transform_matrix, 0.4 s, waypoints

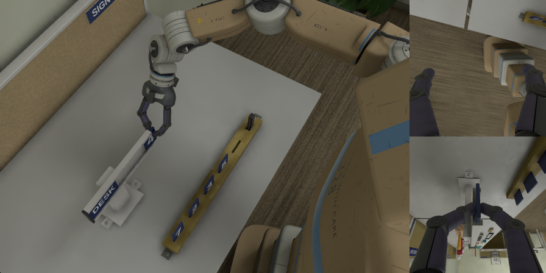R 541 -184 196, 8 51 -85, -97 23 4, 0, tips 0 -8 145, 0 8 146. L 343 326 467, 0 0 -100, 0 -100 0, 126, tips 0 75 146, 0 -74 147. Base. Camera 249 274 1127, 14 -45 -88, -96 -28 -1
right matrix: -0.223 -0.971 0.085 0.541 -0.825 0.234 0.514 -0.184 -0.519 0.045 -0.853 0.196; gripper: 0.000; thumb: 0.000 -0.008 0.145; index: 0.000 0.008 0.146
left matrix: 1.000 0.001 -0.002 0.343 0.001 -1.000 -0.001 0.326 -0.002 0.001 -1.000 0.467; gripper: 0.126; thumb: 0.000 0.075 0.146; index: 0.000 -0.074 0.147
base: 0.000 0.000 0.000

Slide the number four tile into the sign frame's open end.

right matrix: -0.223 -0.971 0.084 0.540 -0.825 0.234 0.515 -0.186 -0.520 0.045 -0.853 0.197; gripper: 0.014; thumb: 0.000 -0.018 0.145; index: 0.000 0.018 0.146
left matrix: 1.000 0.001 -0.001 0.342 0.001 -1.000 -0.001 0.326 -0.001 0.001 -1.000 0.467
